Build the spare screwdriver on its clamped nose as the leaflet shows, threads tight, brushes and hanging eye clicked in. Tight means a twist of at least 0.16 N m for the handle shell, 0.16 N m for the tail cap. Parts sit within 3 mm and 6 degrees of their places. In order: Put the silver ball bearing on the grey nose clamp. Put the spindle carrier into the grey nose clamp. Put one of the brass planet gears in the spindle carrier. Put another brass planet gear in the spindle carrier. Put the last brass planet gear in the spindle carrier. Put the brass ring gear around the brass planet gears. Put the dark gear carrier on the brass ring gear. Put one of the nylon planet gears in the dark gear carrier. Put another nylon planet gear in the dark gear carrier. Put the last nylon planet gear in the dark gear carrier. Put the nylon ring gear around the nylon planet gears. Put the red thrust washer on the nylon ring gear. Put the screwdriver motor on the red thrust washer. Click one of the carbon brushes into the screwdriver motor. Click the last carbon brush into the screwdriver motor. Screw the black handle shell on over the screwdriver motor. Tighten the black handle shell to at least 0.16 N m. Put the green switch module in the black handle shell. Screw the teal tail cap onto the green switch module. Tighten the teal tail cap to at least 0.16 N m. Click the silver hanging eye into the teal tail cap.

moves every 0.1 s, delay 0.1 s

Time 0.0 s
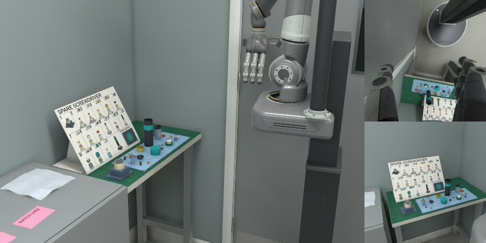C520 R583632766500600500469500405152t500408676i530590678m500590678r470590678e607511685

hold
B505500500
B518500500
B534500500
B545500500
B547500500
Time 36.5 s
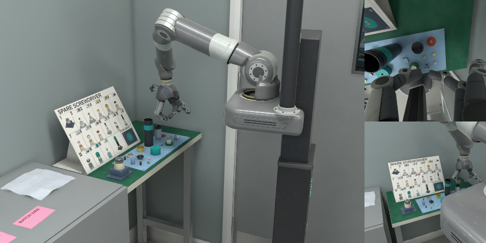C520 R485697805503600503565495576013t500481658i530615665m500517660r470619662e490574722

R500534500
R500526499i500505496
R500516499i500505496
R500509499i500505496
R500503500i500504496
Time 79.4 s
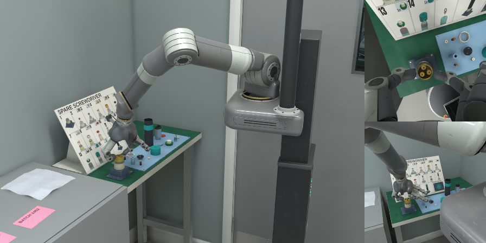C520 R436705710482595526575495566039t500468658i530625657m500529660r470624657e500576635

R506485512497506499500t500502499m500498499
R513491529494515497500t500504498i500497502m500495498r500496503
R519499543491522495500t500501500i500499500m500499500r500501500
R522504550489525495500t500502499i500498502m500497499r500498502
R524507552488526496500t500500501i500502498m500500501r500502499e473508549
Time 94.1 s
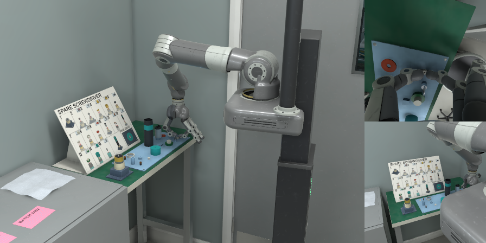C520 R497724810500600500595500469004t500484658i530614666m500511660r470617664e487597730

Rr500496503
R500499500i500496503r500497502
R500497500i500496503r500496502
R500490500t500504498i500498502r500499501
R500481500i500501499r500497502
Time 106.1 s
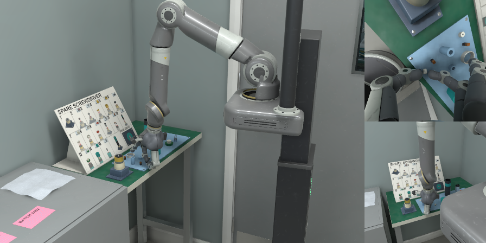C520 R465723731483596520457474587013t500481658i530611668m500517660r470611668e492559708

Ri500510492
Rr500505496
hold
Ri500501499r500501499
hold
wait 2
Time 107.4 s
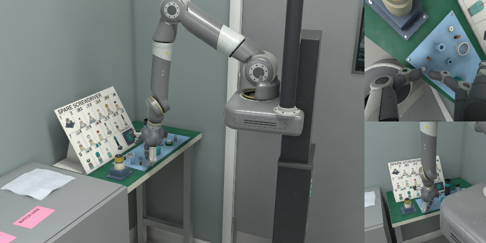C520 R465718731482597518482478596013t500481658i530624657m500517660r470624657e496555712

R500497500495536512500
R500498500497535512500
R501498499498535513500
R500497499500536513500
R500498499502535512500
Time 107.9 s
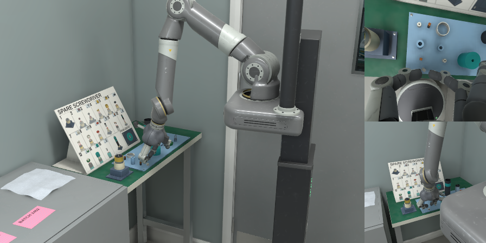C520 R465717731475594524544489589013t500481658i530625657m500517660r470624657e502556728

R499500497504532511500
R500505498504524509500
R500510499503516505500
R500514501502508502500e490516500
R500515500t500504500m500496500
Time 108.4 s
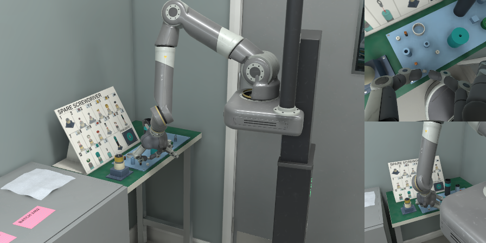C520 R465718731476587543587500549013t500481658i530625657m500517660r470624657e496563724

R500513500t500505500m500495500
R500509500m500495500
Rt500504500m500495500
Rt500503500m500495500
Rt500500499i500499501m500498498r500499501
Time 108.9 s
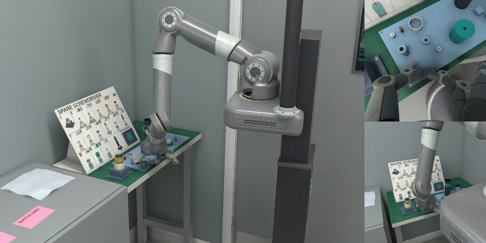C520 R465724731477586544588500547004t500485658i530625657m500513660r470624657e493569725

Rt500501498i500495504m500495496r500493505
Rt500502498i500493506r500493506
Rt500504498i500493506m500494497r500492506
Ri500492506r500492506
R500499500i500492506r500492506
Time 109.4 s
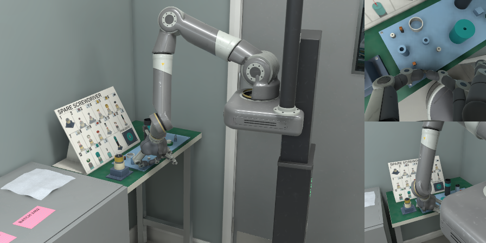C520 R465724731477587544588500547004t500484658i530619662m500512660r470618663e493569725

R500498500i500492506r500492505
R500493500499500500500i500492505r500492505
R500489501498501499500i500493504r500492505
R501490504491503495500i500496502r500492505
R502493506484504492500i500495503r500492504
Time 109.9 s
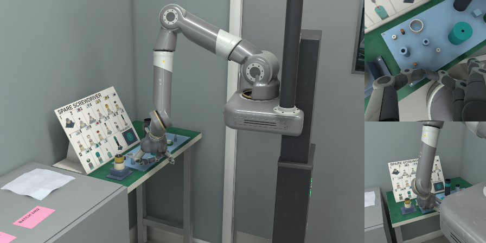C520 R465721731477587543589500547004t500485658i530606671m500512660r470605671e495566726

R501495507483504492500i500494503r500494503
R500497506484504493500e512488508
R498498504485504494500r500496502e514496518
R499499505486504494500i500496501r500497501e520506536
R501500507486504494500e528515550
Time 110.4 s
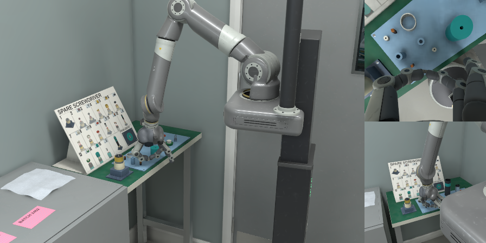C520 R465719733492598518592500539004t500485658i530599675m500512660r470597676e503558733

R501500506484503494500i500497501e533522556
R501500505483503494500e536528555
R501500507480505494500
R502500509477506493500
R502500510474506493500
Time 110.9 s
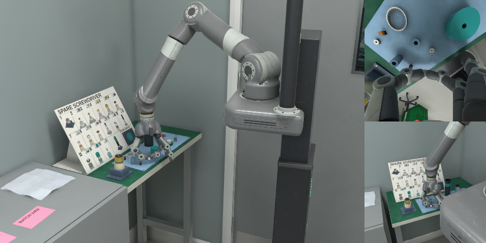C520 R466719735504599488595500532004t500485658i530595676m500512660r470594676e520571761

R502501509473506493500
R502504507476506494500e524556524
R502509505482504496500e518553516
R502511503489502497500e513541509
R501510501e507525504
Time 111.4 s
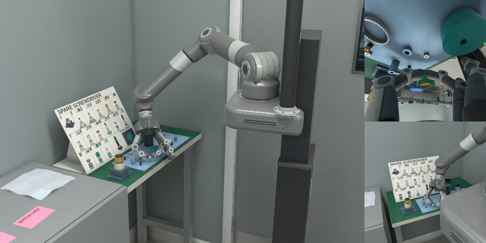C520 R467719739511584447598500522004t500485658i530595676m500512660r470594676e536600777

R500508500e504514502
R500507499m500495498e502509501
R500505500t500502499m500497499
Rt500499500m500500499
Rt500498500m500502500
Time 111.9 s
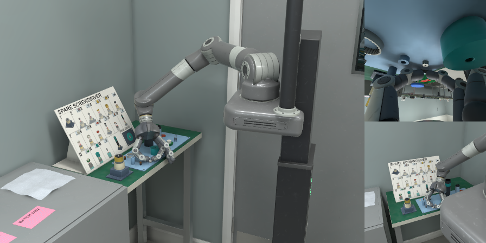C520 R467724739512582444598500521004t500485658i530595676m500512660r470594676e538608779

Rt500496500m500504500
Ri500510495m500505500r500510495
Ri500517491r500519489
Ri500517490m500502500r500520488
Ri500516489r500518488
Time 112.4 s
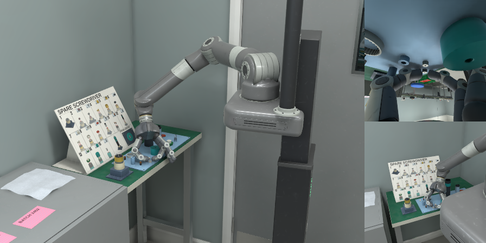C520 R467724739512582444598500521012t500481658i530604672m500516660r470603672e538608779

Ri500513490r500513491
Ri500510493r500508494
Ri500506495r500504497
Ri500503498
Rr500501499
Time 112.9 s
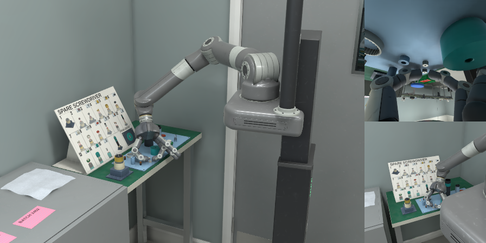C520 R467724739512582444598500521013t500481658i530624658m500517660r470624658e538608779

R500497501i500501499
R500492503
R500489503505500501500r500502498e512495505
R500489501512500503500e512483504
R500490498518500504500
R499491496521500504500
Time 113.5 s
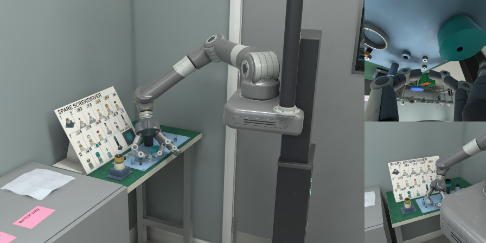C520 R467720741510587451598500521013t500481658i530625657m500517660r470623659e541604780

R500491495523500504500
R501491495523500505500
R501492495520500505500
R500494496516500503500e472460470
R500496498511500502500e478472475
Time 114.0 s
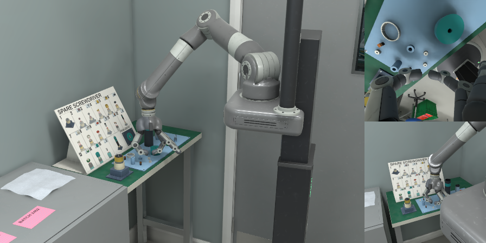C520 R467716739502599489598500521013t500481658i530625657m500517660r470623659e531577770

R500498499506500501500
hold
hold
hold
hold
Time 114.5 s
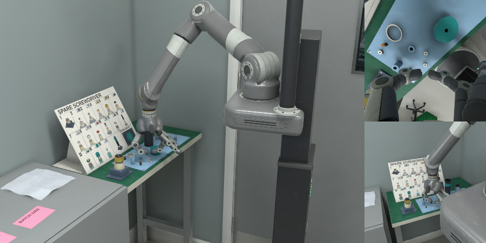C520 R467715739500600500598500521013t500481658i530625657m500517660r470623659e525569763

hold
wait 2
R500502501500507500500
R500505501500514500500
R500506501500516500500
R500505500500514500500
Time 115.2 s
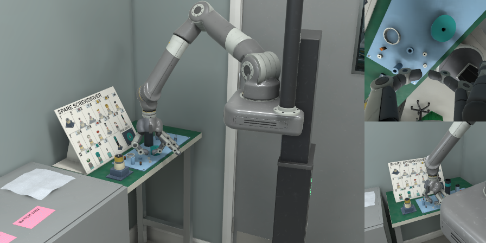C520 R467716739500600500599500510013t500481658i530625657m500517660r470623659e524569762

R501503500500510500500
R501501500500505500500
hold
hold
hold
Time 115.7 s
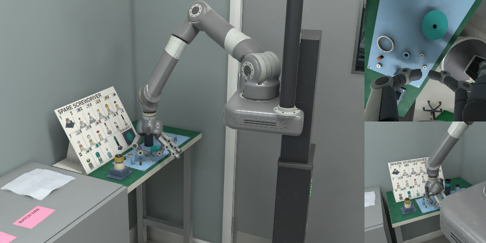C520 R467717739500600500600500495013t500481658i530625657m500517660r470623659e522569761

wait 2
R500507500
R500514500
R500516500
R499512500
R500507500
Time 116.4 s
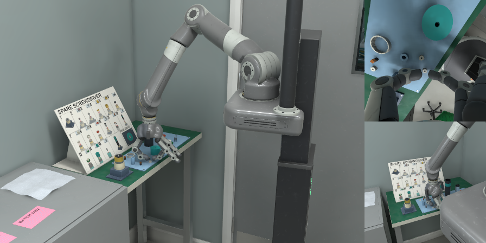C520 R467722739500600500600500495013t500481658i530625657m500517660r470623659e520572761

hold
hold
Rt500504500m500496500r500502498
Rt500505500
Rm500495500
Rt500504500m500495500
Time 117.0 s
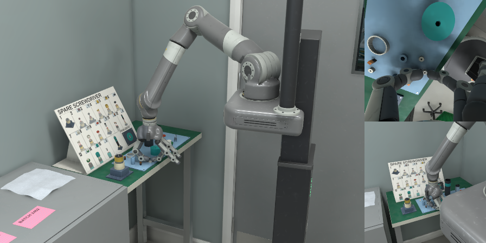C520 R467724739500600500600500495008t500483658i530625657m500514660r470622659e519573761

Rt500501500m500499500
Rt500500499i500498502m500498499r500502498
Rt500502498i500493506m500496497r500498502
Ri500493506r500494504
Rt500503498i500492506m500495498r500493505
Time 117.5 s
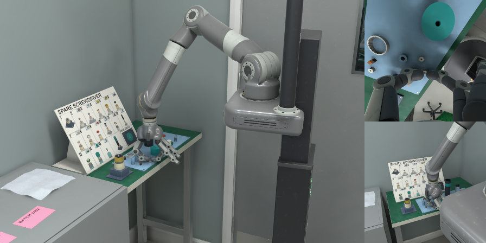C520 R467724739500600500600500495004t500485658i530621660m500512660r470620661e519573761

Ri500492506r500494504
Ri500492506r500499501
Ri500492505r500502499
R500499500i500492505
R500496500i500493504r500501499
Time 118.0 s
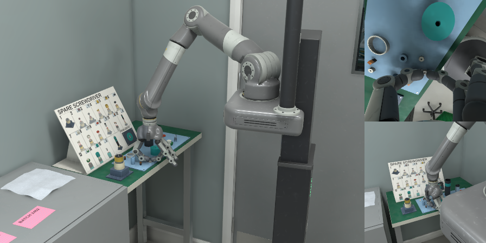C520 R467724739500600500600500495004t500485658i530609669m500512660r470611669e519573761

R500490499i500493504e505494501
R498483497e506489499
R487475487500499500500r500497502e499486492
R475470475e492486486
R467470466500498500500e485488481
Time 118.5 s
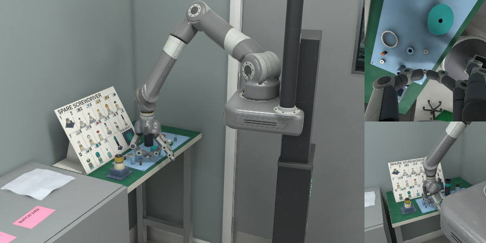C520 R463714735500600500600500496004t500485658i530601673m500512660r470610669e520569759

R464470463500497500500e482491478
R463470462500497499500e481493478
R463471462500498500500e481496478
R464477463500498500500e480499478
R469486468500498500500e480505481
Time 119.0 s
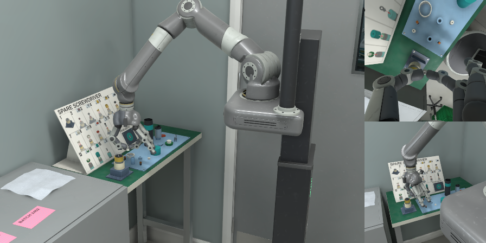C520 R443698715500600500600500500004t500485658i530601673m500512660r470608670e511564748

R481499480
R493510493
R499511500
R500506501
hold
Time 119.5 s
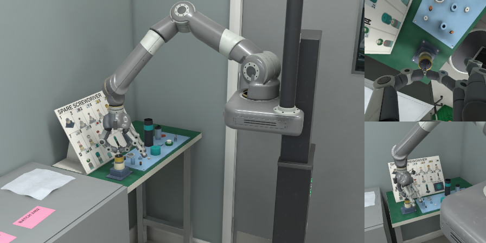C520 R436699708500600500600500501004t500485658i530601673m500512660r470608670e504567742

hold
R501500500
hold
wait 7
R500500500500495500500
R500501501500490499500
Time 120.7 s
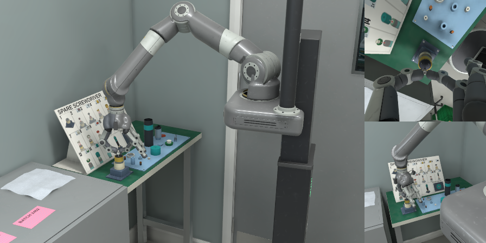C520 R436700707500600500600500501004t500485658i530601673m500512660r470608670e504567742

R500501501500489499500
R500501501500490499500
R500501500
R500502500500498500500
R499503500
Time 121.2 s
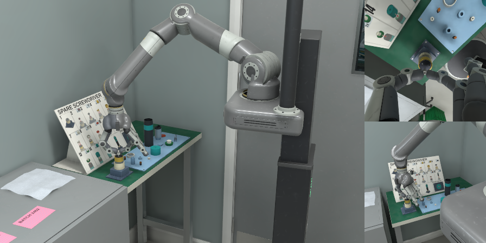C520 R437700708502600500598498518004t500485658i530601673m500512660r470608670e504570744

R500503501
R500504500
R501504500
R500503500
R500502500
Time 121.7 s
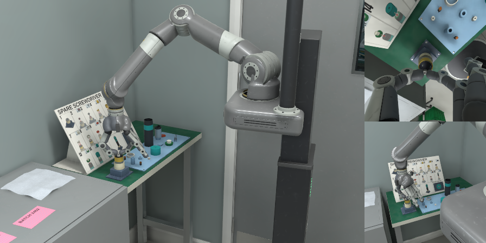C520 R436702708501600500598499518004t500485658i530601673m500512660r470608670e503571744

hold
hold
Rt500502499m500496498r500499500
Rt500501500m500499500r500499500
Rt500499500m500501500r500501500
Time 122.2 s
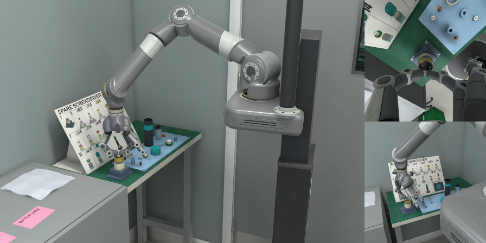C520 R436703708501600500598499518004t500485658i530601673m500512660r470608670e503571744

Rt500498500m500502500
Rt500496500m500504500
Ri500507496m500504500r500504497
Ri500515491r500508494
Ri500516489r500509494
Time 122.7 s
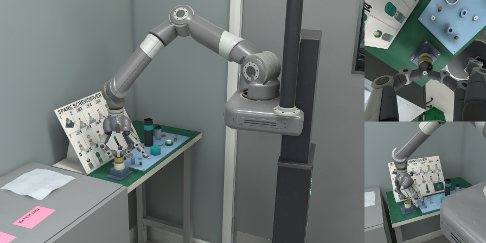C520 R436703708501600500598499518011t500481658i530604672m500516660r470610669e503571744

Ri500515489r500510492
Ri500510492r500508493
Ri500507495r500505496
Rr500505496
Ri500501499r500505496
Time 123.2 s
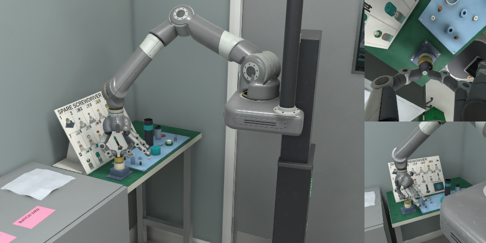C520 R436703708501600500598499518013t500481658i530624658m500517660r470620661e503571744

R501498500i500501499r500503497
R502491501500498500500
R503484505500494500500i500503497
R509488514500482500500
R517496524500469499500
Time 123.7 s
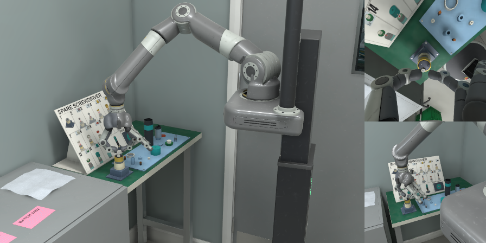C520 R437699709501600500597499523013t500481658i530623659m500517660r470624657e505569745

R521503530500461499500i500504497e524512532
R522507531500458499500e526516533
R522508531501458499500i500502498e527516531
R522508531501458500500
R523508532501458500500
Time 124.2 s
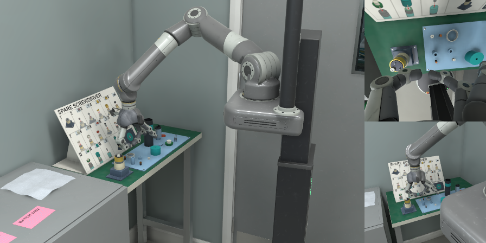C520 R449701726502600503552497586013t500481658i530625656m500517660r470624657e518574761

R523508532501458499500e532516526
R522508531501458500500e534518525
R522511530501460500500e535519523
R520519527501464500500e529524519
R516527522500471500500e522528515
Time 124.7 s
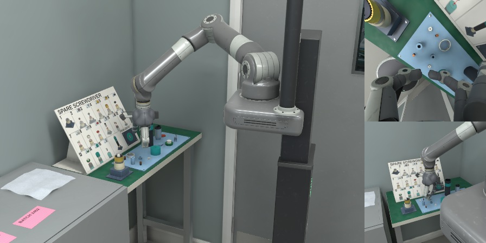C520 R460705742499600505482495598013t500481658i530625657m500517660r470624657e536584775

R509527513500483500500e512522509
R503520505501494500500e501516503
R500512500501499500500e498510501
R500506499e498504500
Re500500500
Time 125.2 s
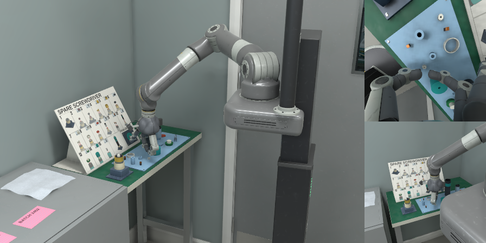C520 R464717748498600504454495589013t500481658i530625657m500517660r470624657e542595779

R500500500500500500500
hold
hold
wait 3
R501507500
R501514500
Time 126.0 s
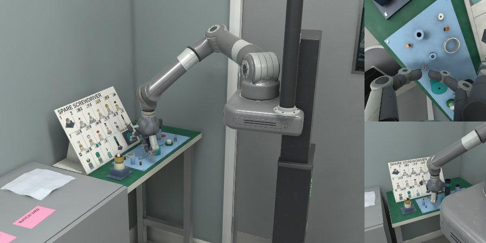C520 R464717748498600505454495589013t500481658i530625657m500517660r470624657e542595779

R500516500
R500512500
R500507500
hold
hold
